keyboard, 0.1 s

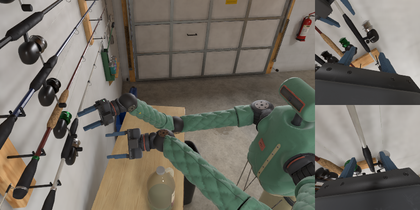R -321 585 664, -84 7 -53, 8 100 1, 70. L -191 606 545, -100 6 -6, 9 70 -71, 70. Camera 2265, -1 60 80, 100 2 0

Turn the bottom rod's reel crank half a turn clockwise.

R> d18 r1 w11 L> d12 r1 w1
